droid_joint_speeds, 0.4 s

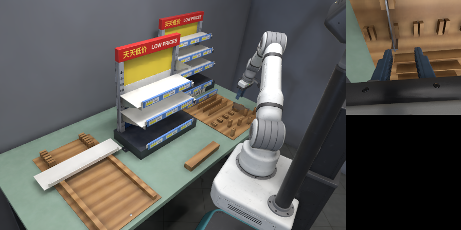R joints 67 49 84 12 42 -64, 336 -583 124, 17 -3 -99, 21 98 0, 35. Torso joints 450. Base. Camera -20 883 937, 40 -72 -57, -84 -53 8

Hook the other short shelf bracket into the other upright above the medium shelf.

[0.09, 0.12, -0.07, 0.03, -0.05, -0.12, 0.68, 0.000, 0.000, 0.000, 0.000]
